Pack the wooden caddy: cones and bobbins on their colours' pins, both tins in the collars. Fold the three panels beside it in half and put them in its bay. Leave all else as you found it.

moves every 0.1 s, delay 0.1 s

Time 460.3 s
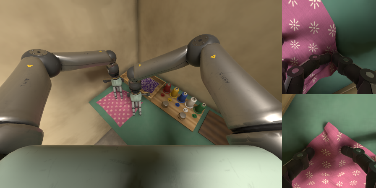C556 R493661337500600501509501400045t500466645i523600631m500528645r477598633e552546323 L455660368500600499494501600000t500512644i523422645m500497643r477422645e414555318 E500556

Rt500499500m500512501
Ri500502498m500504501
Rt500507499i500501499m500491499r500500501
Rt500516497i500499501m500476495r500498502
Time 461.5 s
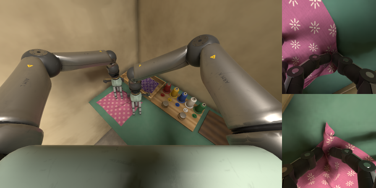C556 R493661337500600501509501400009t500482643i523588640m500508643r477589639e552546323 L456660368500600499494501600000t500512644i523422645m500497643r477422645e414555318 E500556

Ri500502499r500499500
Ri500503498m500503502r500503498
Rt500499501i500505497r500507496
Ri500505496r500507495
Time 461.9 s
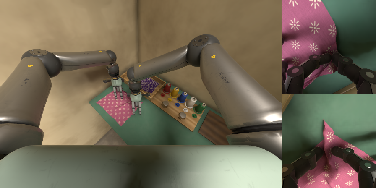C556 R493661337500600501509501400012t500481644i523590639m500511645r477588640e552546323 L455660368500600499494501600000t500512644i523422645m500497643r477422645e414555318 E500556

Ri500506495m500502501r500506496
Ri500506495r500505496
Ri500508494r500504497
Ri500504497r500503498
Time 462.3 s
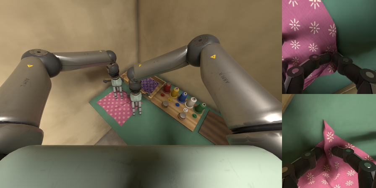C556 R493661337500600501509501400013t500481644i523594637m500511645r477596634e552546323 L455660368500600499494501600000t500512644i523422645m500497643r477422645e414556318 E500556

R501500499i500504497m500503501r500503498
R502498499t500499501i500505496m500506501r500504497
R504497499t500498500m500508501r500504497
R507497499
